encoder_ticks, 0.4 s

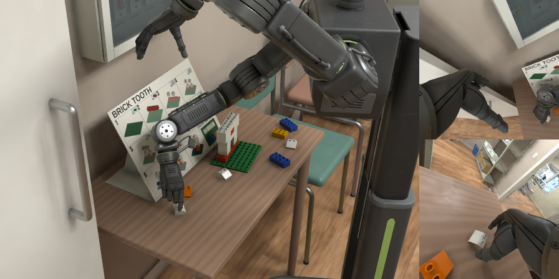R joints 37 8 -56 53 74 -68 -87, 458 8 39, 0 0 -100, -34 94 0, 33, tips 13 8 105, 12 71 105, 5 37 62, -8 33 56, -18 33 50. L joints 138 28 -115 117 90 -68 86, 472 54 518, 0 0 -100, -100 0 0, 81, tips 13 10 103, 18 -89 104, 3 -90 105, -11 -90 102, -24 -88 86. Torso joints 813. Base. Camera 258 1225 1058, 7 -83 -55, -100 -9 0
2474,2136,1415,2651,2892,1280,1061,33,13,8,105,12,71,105,5,37,62,-8,33,56,-18,33,50,3622,2371,735,3376,3074,1276,3027,81,13,10,103,18,-89,104,3,-90,105,-11,-90,102,-24,-88,86,813,0,0,2048

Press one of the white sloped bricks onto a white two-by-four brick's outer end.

2470,2132,1415,2636,2892,1286,1048,31,13,9,105,12,67,106,5,37,62,-8,33,56,-18,33,50,3622,2371,735,3376,3074,1276,3027,81,13,10,103,18,-89,104,3,-90,105,-11,-90,102,-24,-88,86,813,0,0,2048
